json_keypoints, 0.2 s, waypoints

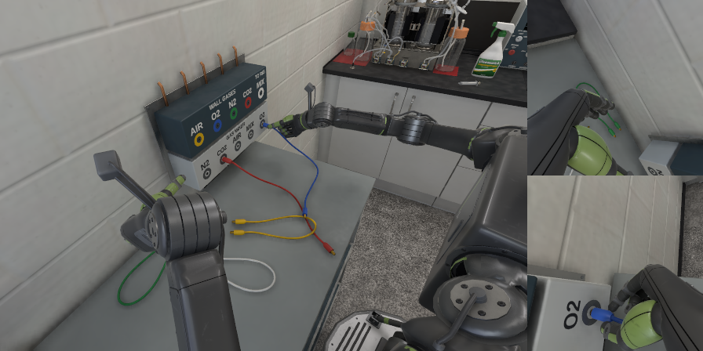R 730 -203 150, 78 56 -27, 34 -75 -57, 7, tips 15 30 125, 16 60 126, 7 43 75, -10 40 66, -22 39 60. L 532 360 342, 69 -62 -37, -37 -74 56, 96, tips 15 12 123, 21 -106 124, 4 -106 125, -13 -107 122, -28 -104 102. Base. Camera 158 482 694, 51 -55 -66, -76 -65 -4
{"right": {"points": [636.1, -270.5, 182.9, 725.3, -193.1, 158.0, 734.4, -213.1, 142.7], "thumb": [14.9, 29.7, 124.8], "index": [16.0, 59.6, 125.6], "middle": [6.5, 43.3, 74.6], "ring": [-10.1, 39.9, 66.2], "little": [-21.5, 38.8, 59.6]}, "left": {"points": [449.6, 435.3, 386.2, 510.6, 317.5, 374.2, 553.9, 403.5, 309.6], "thumb": [15.0, 12.0, 123.1], "index": [21.1, -105.7, 124.2], "middle": [4.0, -106.2, 125.3], "ring": [-12.6, -106.9, 121.5], "little": [-28.1, -104.4, 102.2]}, "base": [0.0, 0.0, 0.000]}

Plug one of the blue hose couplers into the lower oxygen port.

{"right": {"points": [636.3, -270.8, 182.9, 725.8, -193.8, 157.6, 734.4, -212.9, 143.0], "thumb": [14.9, 29.8, 124.0], "index": [15.9, 54.6, 125.6], "middle": [5.7, 42.9, 74.4], "ring": [-10.2, 39.9, 66.5], "little": [-21.2, 38.9, 59.0]}, "left": {"points": [449.1, 433.9, 385.6, 511.1, 316.4, 374.2, 554.1, 402.7, 309.7]}, "base": [0.1, 0.1, 0.000]}
